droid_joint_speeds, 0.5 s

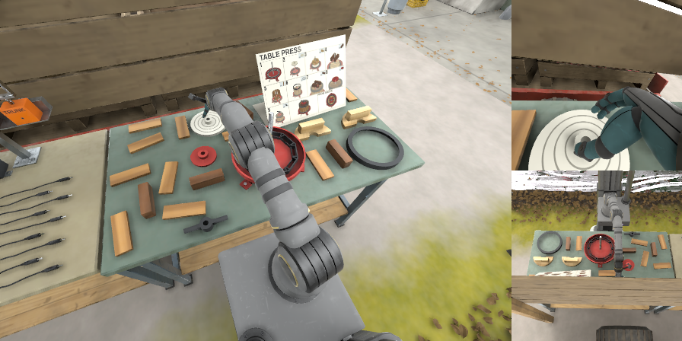R joints -10 62 -9 50 8 22 46, 753 87 74, 28 44 -85, 84 -54 0, 49, tips 13 8 105, 20 70 106, 5 70 105. Torso joints 492. Base. Camera 8 134 654, 54 -20 -82, -34 -94 0

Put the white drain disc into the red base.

[0.01, 0.07, 0.01, 0.00, 0.00, -0.07, -0.01, 0.39, 0.000, 0.000, 0.000, 0.000, 0.000, 0.000, 0.000, 0.000, 0.000, 0.000, 0.000, 0.000, 0.000]
